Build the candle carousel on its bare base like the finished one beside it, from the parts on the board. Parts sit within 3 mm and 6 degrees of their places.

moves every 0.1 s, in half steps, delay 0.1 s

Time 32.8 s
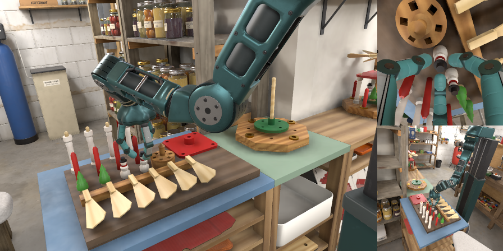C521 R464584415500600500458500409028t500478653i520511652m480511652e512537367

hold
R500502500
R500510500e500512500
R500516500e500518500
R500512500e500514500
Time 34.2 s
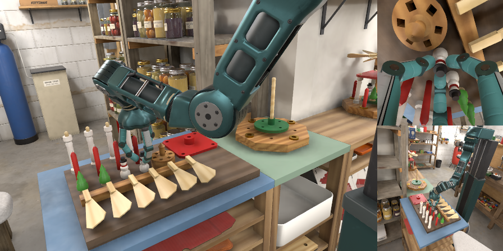C521 R463586415500600500458500409018t500484653i516509652m485508653e513540367

Rt500501500i499500500m505497500
Rt500505497i493496496m507496496
R500500500t500511493i485491491m514492490
Rt500515492i481489489m517490488
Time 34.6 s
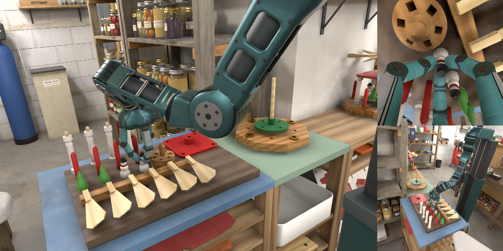C521 R464586415500600500458500409013t500486653i514508653m488507654e513540367

R500486502t500512494i485491491m514492491
R502466502
R506452515500502500500m515492491
R510448535500506500500i484490490
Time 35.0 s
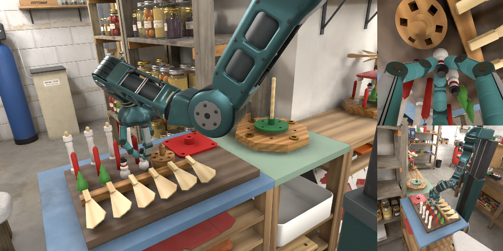C521 R464583416500600500457500409010t500487652i513508652m489506652e512539367

R518450554500508502500t500512494
R531456565500510500500i483490490m516491490
R550464571500514500500
R568476571500516500500t500513493i482489489
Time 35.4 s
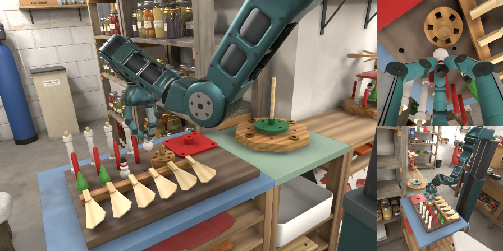C521 R468572426499600500453500412010t500487652i513508652m489506652e511536374

R584488567500516498500m517491489
R594494562500516498500t500514493i482489488m517490489
R597498555500516498500i481489488m518490489
R599500553500516498500
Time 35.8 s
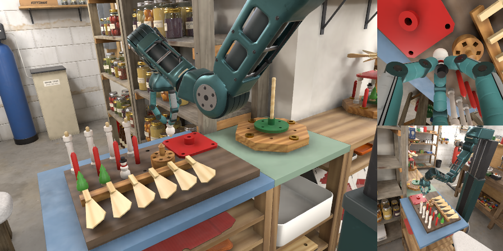C521 R485569441500600500442500418010t500488652i513508652m489506652e516536382

R599502553500516496500t500514492i481488487m518490488
R599502553500516496500t500515492i480488487m519489488
R596500552500516498500i479487487m520489487
R597500553500514498500i480487487
